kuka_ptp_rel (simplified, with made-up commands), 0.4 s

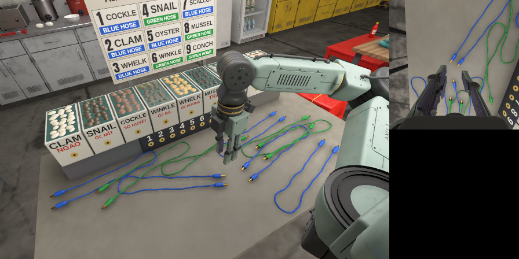R joints 67 101 -64 131 118 -98 -27, 541 23 156, -2 7 -100, 99 12 -1, 33. Torso joints 614. Base. Camera 213 266 608, 68 -31 -67, -47 -88 -6

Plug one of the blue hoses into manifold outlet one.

PTP_REL {A1 -3.26, A2 -1.21, A3 -3.81, A4 -1.19, A5 -0.58, A6 -0.24, A7 -39.94}
GRIP(29.1)
